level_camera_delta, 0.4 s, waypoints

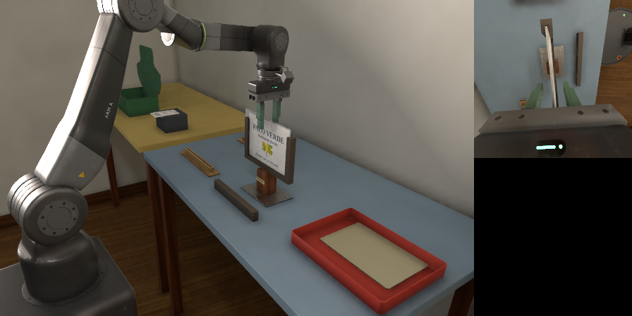R 88 322 979, 0 100 0, -86 0 -51, 40. Base. Camera 548, 0 40 92, 100 0 0

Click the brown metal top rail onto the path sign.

R490460500500499500500 B500500500
